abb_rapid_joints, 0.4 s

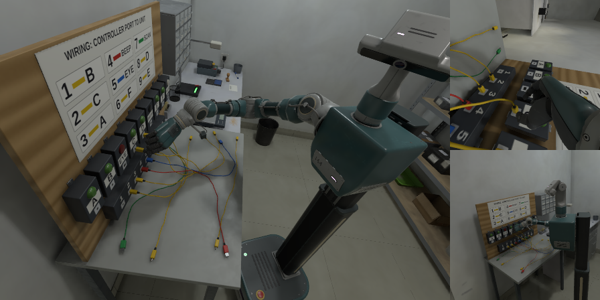R joints 24 59 -19 107 59 -42 -61, 620 -299 1018, 76 -30 -58, 37 93 1, 19, tips 15 23 124, 15 70 125, 7 44 75, -10 41 65, -21 39 59. Torso joints 731. Base. Camera 610 337 1562, -32 -69 -65, -94 30 15
MoveAbsJ [23.5,58.7,-19.0,106.7,59.3,-42.3,-61.0], vmax, fine, tool0;
g_MoveTo 18.5;
Set_thumb [14.9,23.5,124.2];
Set_index [15.3,70.2,125.5];
Set_middle [6.6,43.8,74.5];
Set_ring [-9.8,41.4,64.8];
Set_little [-21.4,39.1,59.1];
Set_torso [731.3];
Set_base [0.0,0.0,0.0];

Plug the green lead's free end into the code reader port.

MoveAbsJ [26.8,52.7,-17.7,111.8,51.4,-54.1,-42.4], vmax, fine, tool0;
g_MoveTo 18.3;
Set_thumb [14.7,24.1,124.5];
Set_index [15.2,70.1,125.5];
Set_middle [6.6,43.8,74.6];
Set_ring [-9.8,41.0,65.2];
Set_little [-21.0,39.4,58.9];
Set_base [-0.1,0.0,0.0];
